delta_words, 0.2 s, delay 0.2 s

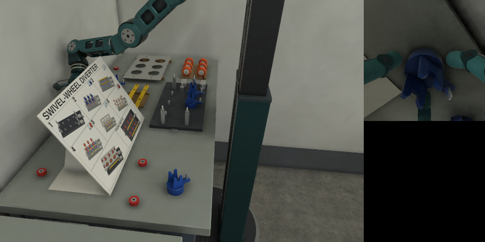R -404 599 998, -4 99 -12, -23 11 97, 62, tips 0 -39 153, 34 19 152, -34 20 152. Base. Camera 632, 0 55 84, 100 -1 0

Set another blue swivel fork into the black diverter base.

R right 1 down 10 tipaway 0 open 1t500500500i501500500m500500500 B500500500
